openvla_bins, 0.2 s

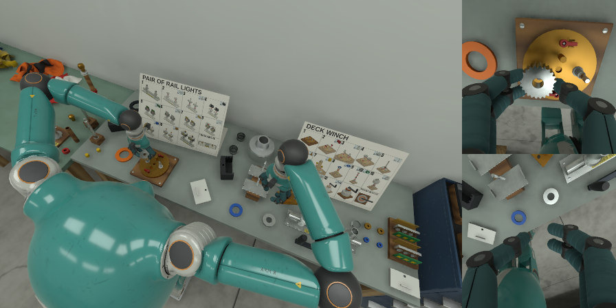R 134 127 766, -8 55 83, 68 64 -35, 22, tips 0 -20 145, 12 19 146, -12 19 146. L -376 3 1003, -11 52 85, 92 37 -10, 32, tips 0 25 146, 12 -25 147, -12 -23 146. Base. Camera 954, 9 -55 -83

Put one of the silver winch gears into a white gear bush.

128 128 128 128 128 128 44 128 128 128 128 128 128 128 128 128 127 131 132 128 128 128 34 128 128 128 128 128 128 128 128 128 128 128 128
